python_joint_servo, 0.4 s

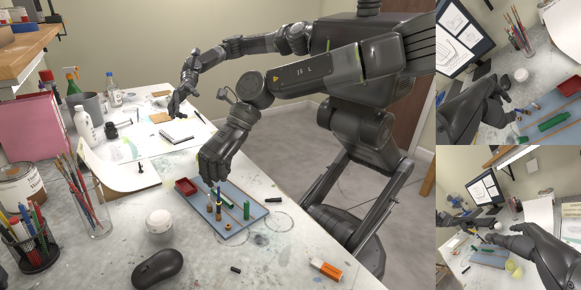R joints 54 77 -59 101 135 -32 8, 495 -263 190, -3 87 -50, 100 4 1, 59, tips 72 47 111, 24 115 120, 6 126 120, -14 74 116, -28 82 104. L joints 108 16 -117 80 69 -56 78, 621 46 136, 0 1 -100, -100 -2 0, 10, tips 15 -29 124, 15 -64 126, 7 -44 75, -10 -40 66, -21 -39 60. Torso joints 248. Base. Camera 898 478 511, -48 -73 -48, -82 57 -4
right.servo_j([0.945, 1.337, -1.025, 1.764, 2.359, -0.559, 0.134])
right.gripper.move(0.059)
right.move_thumb(0.072, 0.047, 0.111)
right.move_index(0.024, 0.115, 0.120)
right.move_middle(0.006, 0.126, 0.120)
right.move_ring(-0.014, 0.074, 0.116)
right.move_little(-0.028, 0.082, 0.104)
left.servo_j([1.879, 0.271, -2.037, 1.394, 1.197, -0.982, 1.357])
left.gripper.move(0.010)
left.move_thumb(0.015, -0.029, 0.124)
left.move_index(0.015, -0.064, 0.126)
left.move_middle(0.007, -0.044, 0.075)
left.move_ring(-0.010, -0.040, 0.066)
left.move_little(-0.021, -0.039, 0.060)
torso.move(0.248)
base.move(0.000, 0.000, 0.000)

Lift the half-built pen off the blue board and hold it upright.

right.servo_j([0.943, 1.337, -1.024, 1.764, 2.362, -0.558, 0.131])
right.gripper.move(0.096)
right.move_thumb(0.016, -0.013, 0.123)
right.move_index(0.024, 0.106, 0.124)
right.move_middle(0.006, 0.106, 0.125)
right.move_ring(-0.010, 0.040, 0.068)
right.move_little(-0.021, 0.038, 0.063)
left.move_thumb(0.015, -0.030, 0.124)
left.move_ring(-0.010, -0.040, 0.067)
left.move_little(-0.020, -0.039, 0.060)
